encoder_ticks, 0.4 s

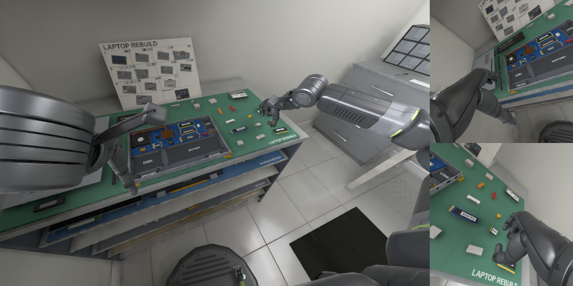R joints 102 66 -95 100 72 -55 33, 566 -337 64, 3 1 -100, 99 12 3, 22, tips 17 21 107, 17 72 107, 6 44 74, -10 40 66, -22 39 60. L joints 138 38 -100 140 92 -97 122, 341 140 172, 1 0 -100, -91 -42 -1, 96, tips 15 12 123, 21 -106 124, 4 -106 125, -13 -107 122, -28 -104 102. Torso joints 214. Base. Head -11 41. Camera 134 -18 458, 65 -15 -74, -20 -98 2
3208,2802,967,3185,2868,1418,2424,22,17,21,107,17,72,107,6,44,74,-10,40,66,-22,39,60,3619,2477,916,3643,3096,945,3441,96,15,12,123,21,-106,124,4,-106,125,-13,-107,122,-28,-104,102,214,0,0,2048,1918,2519

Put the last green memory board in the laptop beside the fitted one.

3212,2894,937,3146,2946,1456,2280,22,17,22,106,16,72,107,6,44,74,-10,40,66,-21,39,60,3621,2477,918,3641,3098,944,3439,96,15,12,123,21,-106,124,4,-106,125,-13,-107,122,-28,-104,102,213,0,0,2048,1918,2518
